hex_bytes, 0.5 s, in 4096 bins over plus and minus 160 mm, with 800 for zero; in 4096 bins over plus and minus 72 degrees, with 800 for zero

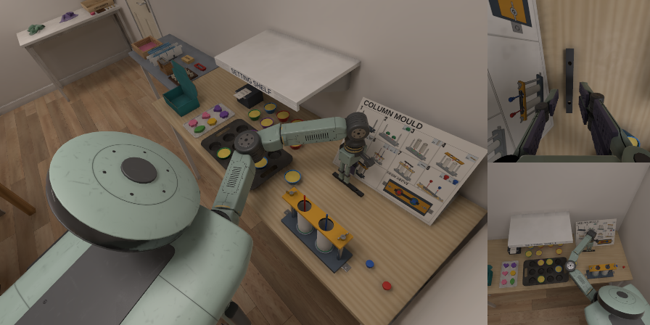R 259 874 669, 0 100 0, -83 0 -56, 36. Base. Camera 1764, -13 73 67, 98 18 0

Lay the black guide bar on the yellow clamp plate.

81A8028DD7F280780EB33800800800
